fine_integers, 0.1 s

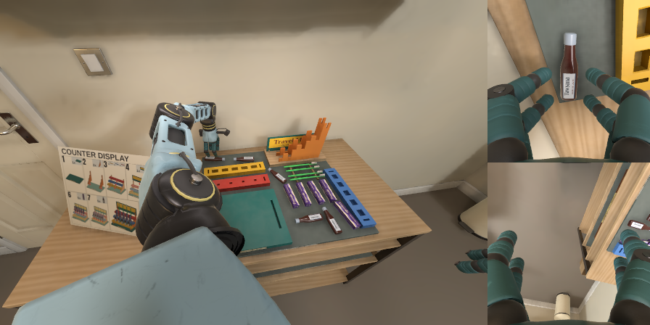R 455 -66 330, 0 0 -100, 0 100 0, 112, tips 19 -66 131, 19 66 131, -19 66 131, -19 -66 131. L 262 752 71, 0 0 -100, -51 -86 0, 37, tips 19 26 131, 19 -27 131, -19 -27 131, -19 27 131. Base. Head 63 43. Camera 91 77 631, 33 65 -68, 89 -45 0
45528,-6631,32997,2,-31403,27,11170,1857,-6584,13116,1857,6568,13122,-1857,6568,13122,-1857,-6568,13122,26219,75248,7142,30273,-8271,26,3663,1857,2623,13106,1857,-2660,13111,-1857,-2666,13131,-1857,2666,13107,0,0,0,10994,7496

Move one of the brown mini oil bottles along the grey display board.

45512,-6655,32999,0,-31405,14,11170,1857,-6583,13117,1857,6567,13123,-1857,6567,13123,-1857,-6567,13123,26361,75593,6691,30327,-8424,-1,3672,1857,2643,13110,1857,-2652,13064,-1857,-2679,13064,-1857,2658,13061,1,5,-2,10987,7496
